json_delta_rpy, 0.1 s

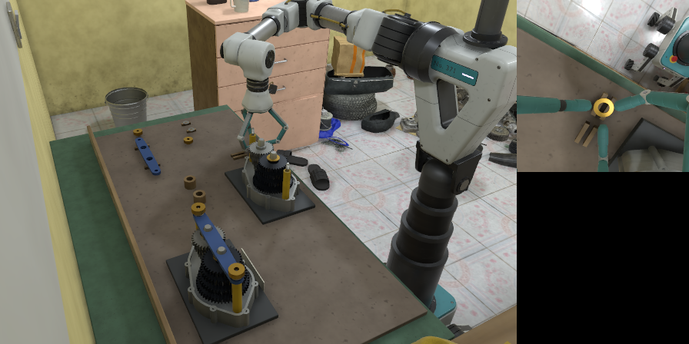R 345 -385 863, 0 0 -100, 7 100 0, 36, tips 0 -25 168, 21 13 167, -21 12 167. Base. Camera 912 560 1563, -42 -70 -57, -86 51 1

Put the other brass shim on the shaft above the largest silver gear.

{"arm": {"position": {"x": -0.3, "y": 0.1, "z": -2.8}}}
